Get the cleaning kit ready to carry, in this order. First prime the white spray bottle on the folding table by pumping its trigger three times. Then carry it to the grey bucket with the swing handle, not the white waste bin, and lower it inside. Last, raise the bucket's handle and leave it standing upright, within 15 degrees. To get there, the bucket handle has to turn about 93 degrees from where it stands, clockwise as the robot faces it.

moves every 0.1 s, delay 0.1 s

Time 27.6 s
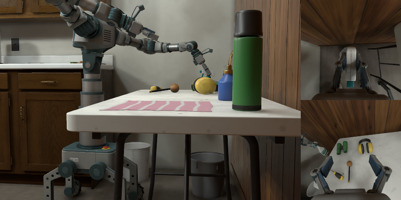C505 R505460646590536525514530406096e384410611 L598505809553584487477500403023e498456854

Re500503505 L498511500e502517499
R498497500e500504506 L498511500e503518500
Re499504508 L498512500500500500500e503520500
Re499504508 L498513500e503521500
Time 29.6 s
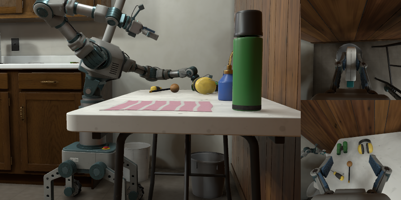C505 R505460646590536525514529405096e376427638 L598550809552585488477500403023e501506859

Re503518507 L499515500e504524501
Re503522502 L499514499e504524501
Re504524499 L498514500e504524501
Re504524499 L498512499e504523501
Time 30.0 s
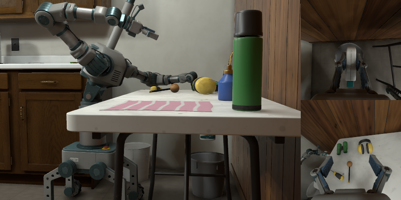C505 R505459646590536525514529405096e375435643 L598558809552585487477500403023e502516860

R498499499e505523500 L499510500e504523501
Re506520499 L499509500e504521501
Re506516497 L499509499500500499500e503518500
Re506513496 L498506499e503516499
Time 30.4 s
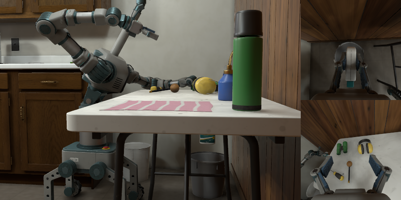C505 R505460646590536525514529405096e375446644 L598565809552585487477500403023e503526861

R498500499e507511497 L498506500e503515499
Re507509497 L498505499e503513499
L499503499e503512498
R499499499e506504497 L499501500500500499500e502510498
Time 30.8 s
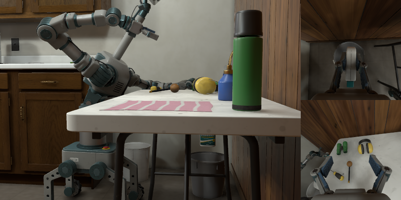C505 R505460646590536525514529405096e376452644 L598569809552584487477500403023e504532862

Re506503496 L498500500e502509498
hold
hold
hold
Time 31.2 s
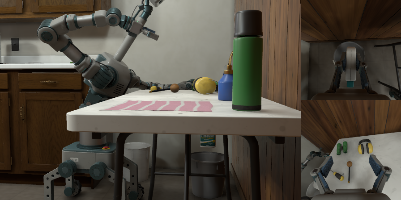C505 R505460646590536525514529406096e377454644 L598570809553584487477500403023e504535862

R498500499
hold
hold
L499510501
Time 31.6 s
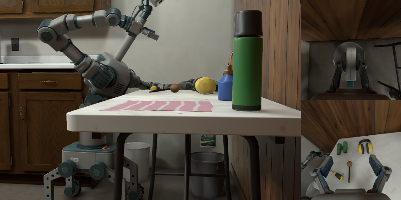C505 R505460646590536525515529406096e377454644 L598570809553584487477500403023e504535862

L500526503
L499540503
L499545503
L498547502
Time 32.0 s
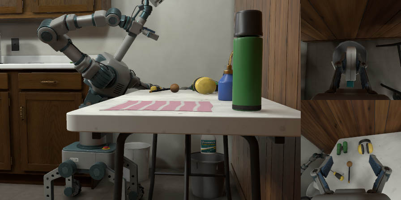C505 R505460646590536525515529406096e377454644 L598584810553583487477500403023e502539862

L498547501
L498547499
L498546500
L497546500
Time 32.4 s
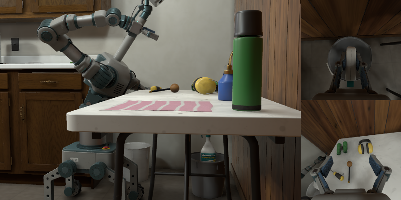C505 R505460646590536525515529406096e377454644 L599607810553583487477500403023e500547858

L497547500
L498547500
L498546500
L498544500
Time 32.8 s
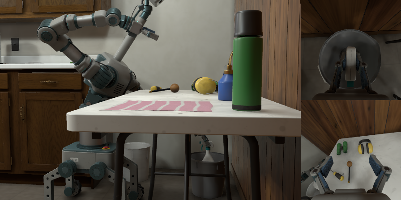C505 R505460646590536525515529406096e377454644 L598630810553583487477500403023e500557851

L498540500
L498530500
L498519500
L498511499
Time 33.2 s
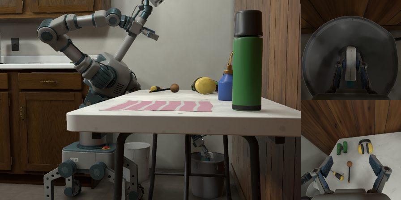C505 R505460646590536525514529406096e377454644 L598648811553584487477500403023e501564842

L498508499
L498503500
hold
hold
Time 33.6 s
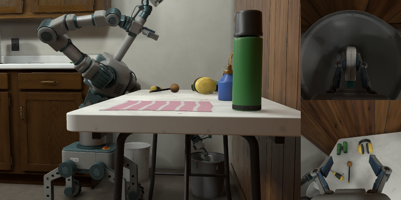C505 R505460646590536525515529406096e377454644 L598651810553584487477500403023e502566838

hold
L499500500500500500532
hold
hold
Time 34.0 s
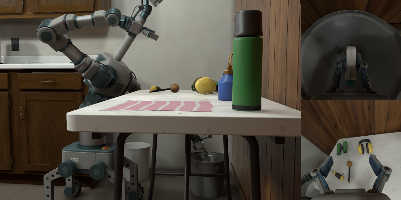C505 R504460646590536525515529406096e377454644 L598652810553584487477500403030e502566838

hold
hold
hold
L499495500
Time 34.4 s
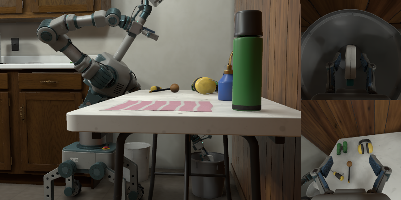C505 R505460646590536525515529406096e377454644 L598652810553584487477500403056e502566838

L496484501e499494511
L492472502500500500505e494489521
L488462503e490486526
L487457506499499500505e489482528
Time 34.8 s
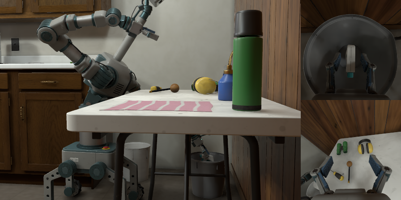C505 R505460646590536525515530406096e377455644 L596646811553584488477500403056e500564844

L487462517497496500500
L487471529494493501500
L489483539491490501500
L492493544490487501500
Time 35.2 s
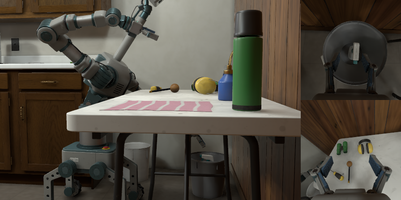C505 R505460646590536525515530406096e377454644 L590630821554583487485494401061e494555857

L492499546490487501500
L492501544490487501497
L489505537490487501500
L486510528490487501494
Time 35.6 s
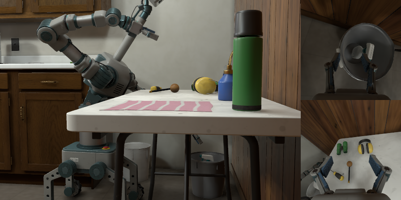C505 R505460646590536525515529406096e377454644 L587630840555582485506479403059e488549865

L482516517491487501500
L480519508492488501497
L482518501493490500500
L486514498495493500500
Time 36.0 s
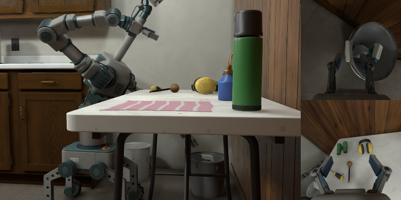C505 R505460646590536525515529406096e377454644 L579638847557581485524466409052e482550867

L492507497
L497500498500499500500
hold
L499498499500500500500
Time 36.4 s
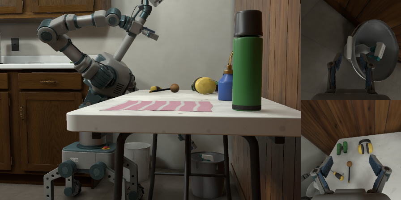C505 R505460646590536525515529406096e377454644 L577642846557580485529463412052e480552866

hold
hold
hold
hold
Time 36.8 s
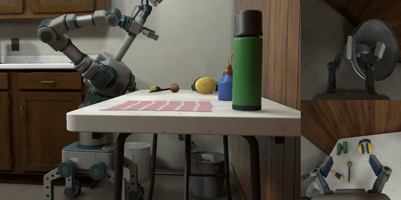C505 R505460646590536525515529406096e377454644 L577642846557580485529463412052e480552866

hold
L500498499
hold
hold
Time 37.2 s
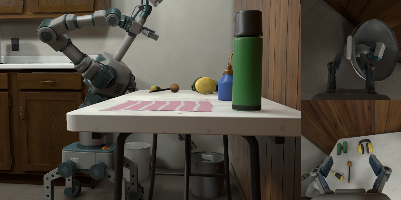C505 R505460646590536525515529406096e377454644 L577642846557580485529463412052e480552866

hold
L511503501
L522509502
L525514501
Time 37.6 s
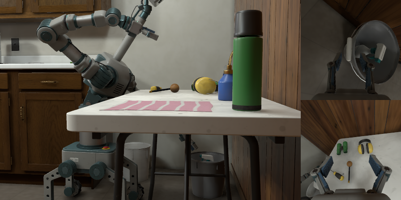C505 R504460646590536525515529406096e377454644 L580643846557580484528463412052e481554865

L522517499500501499500
L514518496
L506518494
L503516494501499500500
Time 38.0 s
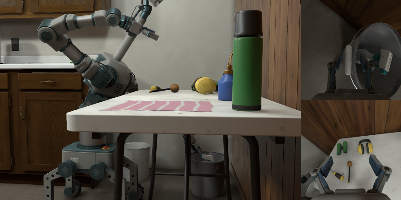C505 R505460646590536525515529406096e377454644 L588652845557580483527462412052e490562854

L502513494
L500507496
L500499499
L500486499
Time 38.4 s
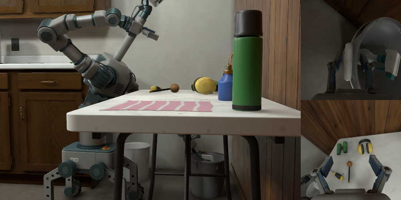C505 R505460646590536525515529406096e377454644 L589657843557580484528462412052e493566848

L500475497
L500470496
L500469495500500500492
L501468493501501500500
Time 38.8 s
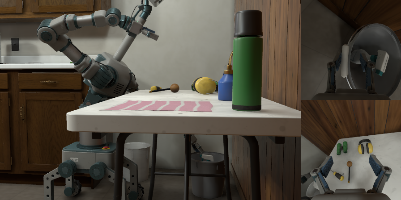C505 R505460646590536525515529406096e377454644 L589648842557580485528463411052e491561855

L502466490503501501477
L503465486506500502500
L505465480508500502487e507490504
L507466475509500502500
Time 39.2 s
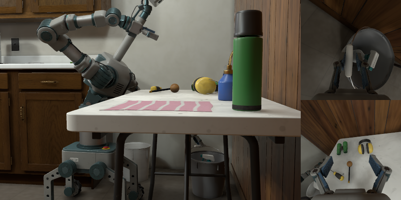C505 R505460646590536525515529406096e377454644 L590634838556583491529471409027e489554861

L509470470509500503500
L510475467509500503500
L511479465509500503500
L511484465509500504500
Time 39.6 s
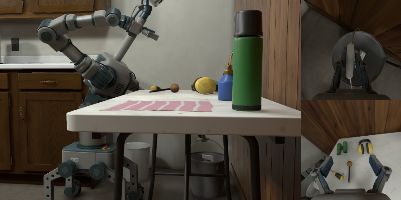C505 R505460646590536525515529406096e377454644 L594622826552585503530485406024e494553859

L510488467508500503500
L508492473507500503500
L506495479505500502500
L503497488503500501500
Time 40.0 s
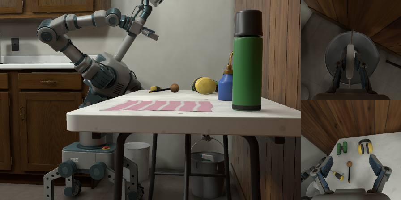C505 R505460646590536525515529406096e377454644 L598618813548587513530498405024e503557848

hold
hold
hold
hold
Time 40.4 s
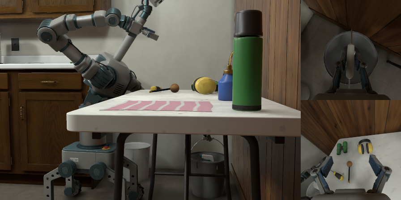C505 R505460646590536525515529406096e377455644 L599618811548587515530500405024e506557845

hold
hold
L499499501
hold
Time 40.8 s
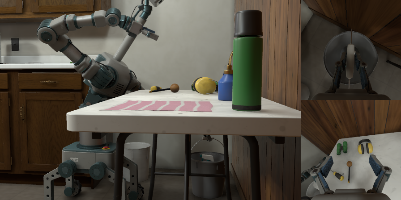C505 R505460646590536525515529406096e377455644 L599618811548587515530500405024e506557845

hold
hold
L500498500500500500524
hold
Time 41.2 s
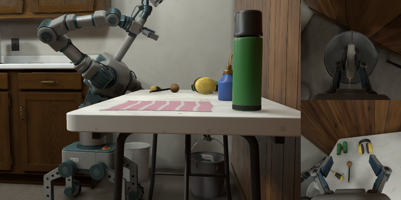C505 R505460646590536525515529406096e377455644 L599618811548587515530500405024e505557846

hold
hold
hold
hold
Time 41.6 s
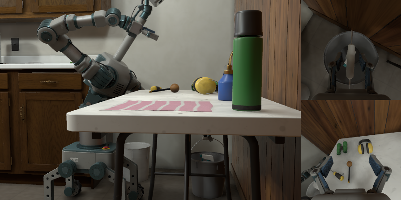C505 R505460646590536525515529406096e377455644 L599618811548587515530500405048e506557846

L496492499500500500507
L490482497
L485473496500500500512
L483470495
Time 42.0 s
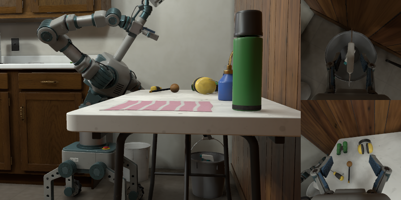C505 R505460646590536525515529406096e377455644 L596613810548587515530500405057e505556847

L482467494500500500513
L479462493e498486512
L480464494500500501510
L484472496
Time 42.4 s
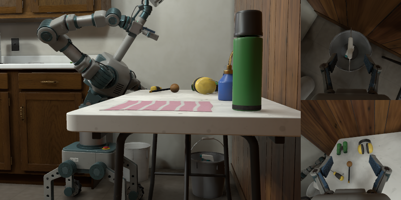C505 R505460646590536525515529406096e377454644 L588598808549586515530500404076e502551854

L490483497
L496492499
hold
hold
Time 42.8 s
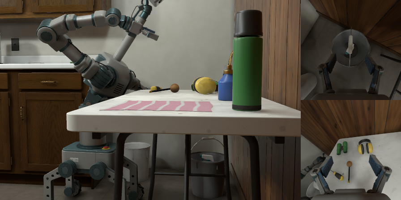C505 R505460646590536525515530406096e377454644 L584592807548587515530500404079e502548856

hold
hold
hold
hold
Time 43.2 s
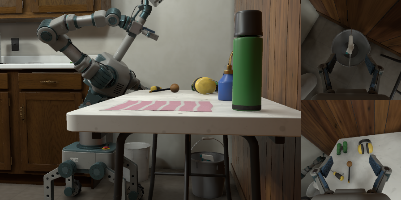C505 R505460646590536525515529406096e377454644 L584592807548587515530500404079e502548856

hold
hold
hold
hold
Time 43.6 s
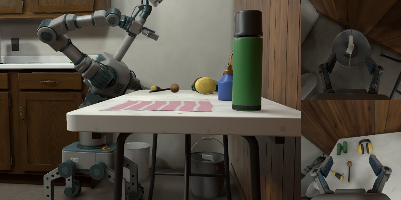C505 R505460646590536525515529406096e377454644 L585592807548587515530500404079e502548856

hold
hold
hold
hold
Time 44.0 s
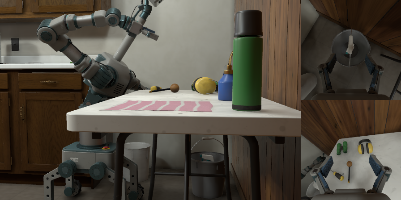C505 R505460646590536525515529406096e377454644 L585592807548587515530500404079e502548856

hold
hold
hold
hold
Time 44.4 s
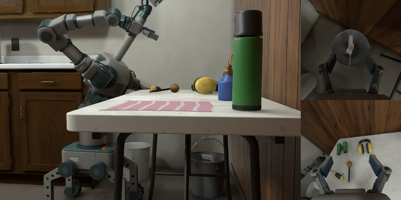C505 R505460646590536525515529406096e377454644 L585592807548587515530500404079e502548856

done
